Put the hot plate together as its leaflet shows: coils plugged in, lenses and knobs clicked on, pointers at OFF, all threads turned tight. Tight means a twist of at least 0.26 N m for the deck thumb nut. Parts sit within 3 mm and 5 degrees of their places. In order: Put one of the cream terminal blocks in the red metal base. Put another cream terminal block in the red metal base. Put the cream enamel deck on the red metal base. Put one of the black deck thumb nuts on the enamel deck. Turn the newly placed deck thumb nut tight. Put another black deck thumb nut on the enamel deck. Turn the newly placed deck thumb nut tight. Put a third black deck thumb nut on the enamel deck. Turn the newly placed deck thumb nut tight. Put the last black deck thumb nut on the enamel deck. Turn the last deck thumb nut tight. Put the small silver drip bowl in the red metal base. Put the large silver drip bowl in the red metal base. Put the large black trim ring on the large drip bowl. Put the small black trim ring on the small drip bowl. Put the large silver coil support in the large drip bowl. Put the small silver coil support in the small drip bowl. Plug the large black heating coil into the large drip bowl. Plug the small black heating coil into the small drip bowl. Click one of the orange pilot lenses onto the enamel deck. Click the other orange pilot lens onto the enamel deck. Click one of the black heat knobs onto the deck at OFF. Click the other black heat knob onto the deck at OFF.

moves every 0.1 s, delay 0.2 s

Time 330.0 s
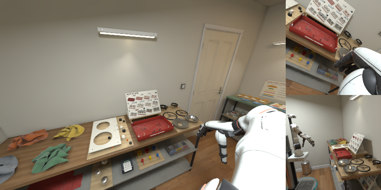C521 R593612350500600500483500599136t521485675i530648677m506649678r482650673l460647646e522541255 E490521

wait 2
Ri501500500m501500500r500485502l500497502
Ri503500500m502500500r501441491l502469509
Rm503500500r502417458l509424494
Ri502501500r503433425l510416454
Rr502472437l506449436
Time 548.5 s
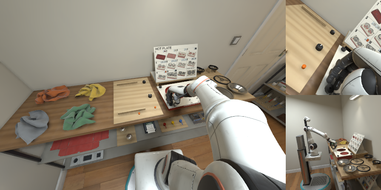C545 R551632362500600500473500596014t511548675i534587677m508581676r486561580l469560572e526534242 E495545

Rt509493502i500502501m501507502r500499504l502496506
Rt503499501m500501501r500496506l501498507
R501500500t500502500r500497505l501499505
Rt499502500r500498505l500501504
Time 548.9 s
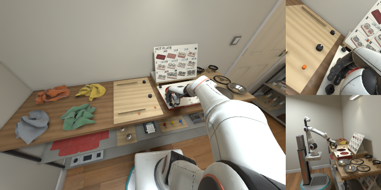C545 R551632362500600500473500596037t522536677i534595678m509595678r486560586l470555579e526534242 E495545

Rr500500503l500500502
Rr500500503
R500498499l501500501
R500491499
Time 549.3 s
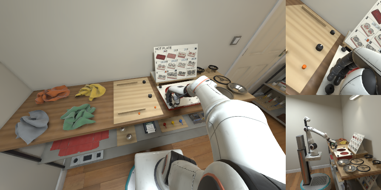C545 R551633362500600500473500596034t522538677i534594678m509594678r486557592l469556584e526534242 E495545

R500483500t500503500i500498500m500498500
R500475500t500505500i500496500m500496500
R500471499499500500500t500505500i500495500m500496500
R500474500t500501500i499500500m500500501
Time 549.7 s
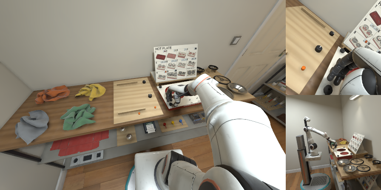C545 R551627362500600500473500596031t522540677i534593678m509593678r486557594l470556585e525535239 E495545

R500480500t500508498i499497499m500497499r500500498l500500498
R501490500t500502500i500498500m500498500r499500500l500499500
R501497500t500505499i500497500m500497499r500500499l500500499
R500500500t501511497i499494499m500494498r500501496l500501497
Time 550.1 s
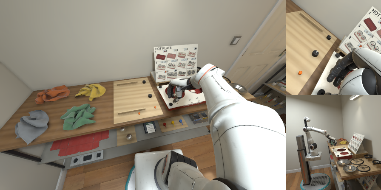C545 R551617362500600500473500596021t522547676i533589677m509589677r486557593l470556584e524536238 E495545

Rt500498500i500500501m500500501r500500501l500500501
Rt499494502i501502501
Rm500503501 B500496501
Ri500501500 B501489502
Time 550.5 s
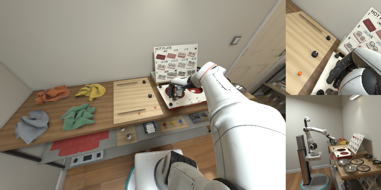C545 R551617362500600500473500596015t522550675i533586678m509587678r486557592l469555583e524536238 E495545

B502481503
B503474504
B503467505
B503460506
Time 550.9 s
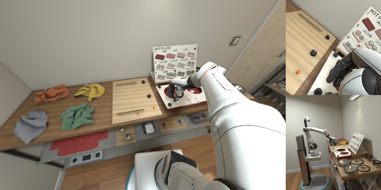C545 R551617362501600500473500596022t521545677i534588678m509588678r486557594l469555585e526536238 E495545

B504455507
B505449508
B506444508
B506439509
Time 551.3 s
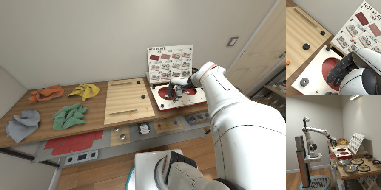C545 R551617362500600500473500596022t521545677i533588678m509588678r486557594l469555585e528536238 E495545

B506436510
B506434510
B507430511
B507430511
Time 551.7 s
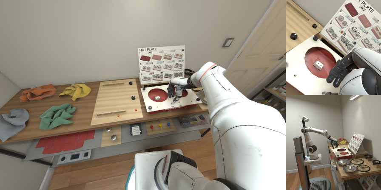C545 R551617362500600500473500596022t521545677i533588678m509588678r486557594l469555585e529536238 E495545

B507430511
B507430511
B506431510
B506434510
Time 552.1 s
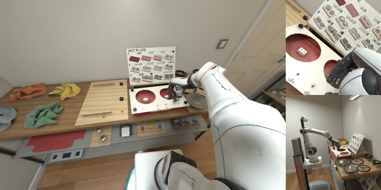C545 R551617362500600500473500596022t521545677i533588678m509588678r486557594l469555585e528536239 E495545

B506436510
B506440509
B505446508
B505450508
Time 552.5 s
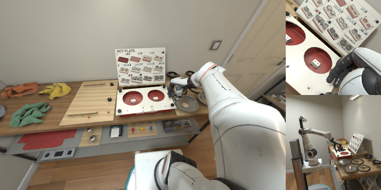C545 R551617362500600500473500596022t521545677i533588678m509588678r486557594l469555585e527536238 E495545

B504456507
B504463506
B503469505
B502477503
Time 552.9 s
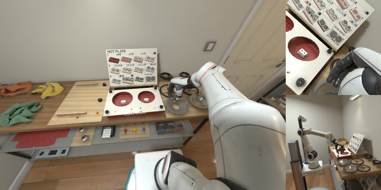C545 R551617362500600500473500596022t521545677i533588678m509588678r486557594l469555585e524536238 E495545

B501484502
B501492501
hold
hold
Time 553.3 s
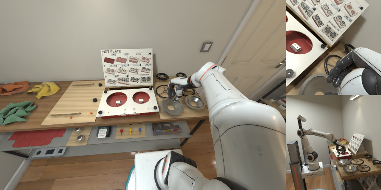C545 R551617362500600500473500596022t521545677i533588678m509588678r486557594l469555585e524536238 E495545

hold
hold
R512498504497508500500
R524495508493517500500
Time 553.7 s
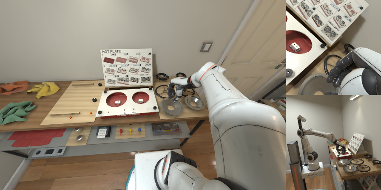C545 R551617362500600500473500596022t521545677i533588678m509588678r486557594l469555585e525536238 E495545

R535494512491524500500
R543495514489528500500
R549497515488530500500
R551498516489530501500
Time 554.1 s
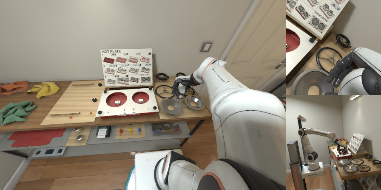C545 R563615365498599489501511599022t521545677i533588678m509588678r486557594l469555585e528533247 E495545

R553499516489529502500
R555500515489529503500
R554501514490529503500
R554502514491529504500
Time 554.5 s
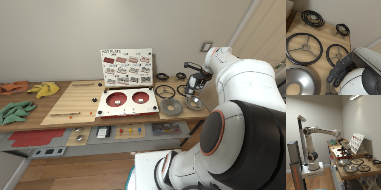C545 R584614371485596476542529586022t521545677i533588678m509588678r486557594l469555585e538531268 E495545

R554508514491529506500
R552515512492529507500
R548525510493528508500
R543532508494526508500
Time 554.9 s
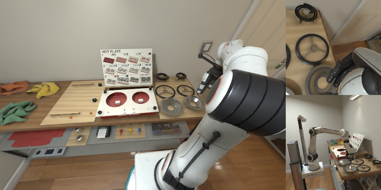C545 R606616377464590474571544555022t521545677i533588678m509588678r486557594l469555585e553536288 E495545

R532532506496521506500
R522526503498515504500
R511515501499508501500
hold
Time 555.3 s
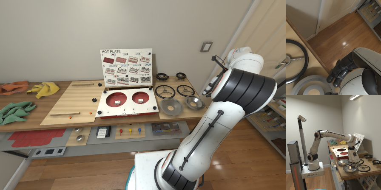C545 R622629381446582484579557524022t521545677i533588678m509588678r486557594l469555585e567545300 E495545

hold
hold
hold
hold
